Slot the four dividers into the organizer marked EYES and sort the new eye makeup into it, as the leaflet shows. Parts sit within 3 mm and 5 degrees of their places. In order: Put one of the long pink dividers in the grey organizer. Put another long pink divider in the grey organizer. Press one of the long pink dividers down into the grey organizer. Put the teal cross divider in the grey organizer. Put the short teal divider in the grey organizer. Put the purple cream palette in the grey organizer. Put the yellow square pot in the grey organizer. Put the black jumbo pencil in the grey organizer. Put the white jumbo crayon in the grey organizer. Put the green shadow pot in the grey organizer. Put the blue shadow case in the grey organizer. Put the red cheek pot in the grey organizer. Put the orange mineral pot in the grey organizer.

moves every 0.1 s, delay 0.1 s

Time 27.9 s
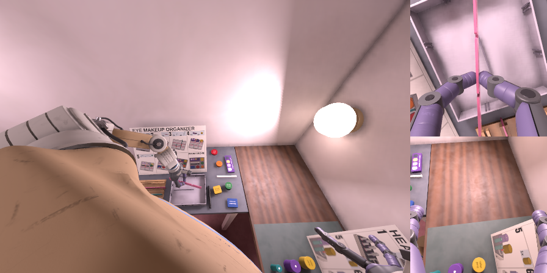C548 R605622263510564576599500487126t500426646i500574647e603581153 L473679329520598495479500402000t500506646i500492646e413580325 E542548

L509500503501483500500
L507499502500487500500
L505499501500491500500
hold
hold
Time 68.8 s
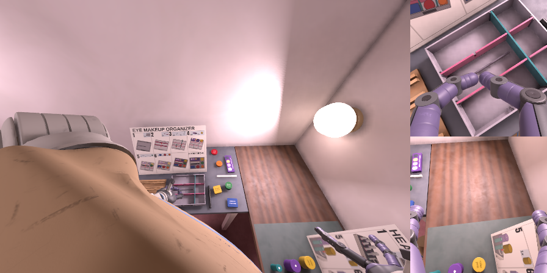C548 R605622263510564576599500487126t500426646i500574647e603581154 L464678318528579554586504449000t500509644i500492643e399590283 E542548

L471498493500519498500
L471499493500519499500
L471500494501519499500
L471500494501519498500
L471501493500520498500
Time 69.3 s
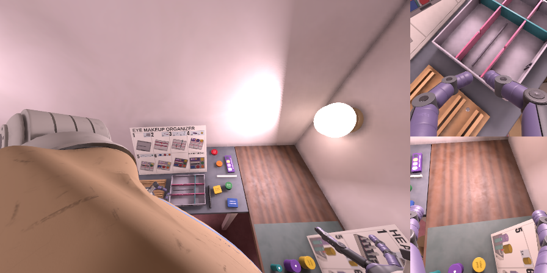C548 R605622263510564576599500487126t500426646i500574647e604581153 L450677314546578542565503424013t500515646i500485647e390576294 E542548

L471501493500519498500
L471502494500519498500
L471502494500519498500
L472502494500519499500
L472501494500519499500
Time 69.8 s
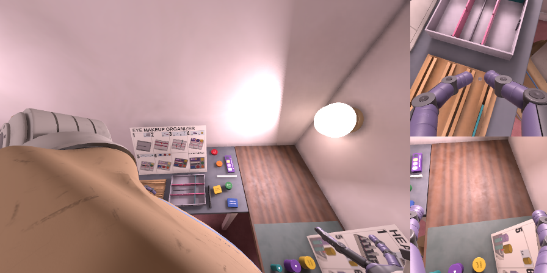C548 R605622263510564576599500487126t500426646i500574647e604581153 L434679310561576522532501405013t500515646i500485647e389569301 E542548

L474501495499518498500
L477501495499516499500
L483501496500512499500
L489500497500508499500
L494499498
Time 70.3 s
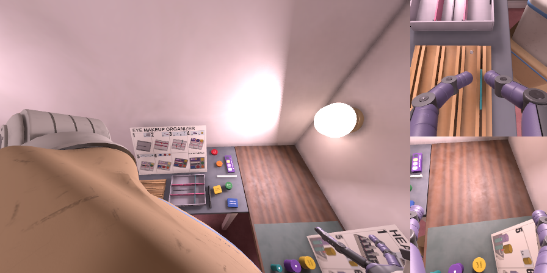C548 R605622263510564576599500487126t500426646i500574647e604581153 L422680307567574504505501400013t500515646i500485647e390570303 E542548

L498499499
hold
hold
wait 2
L501499499
L502499498
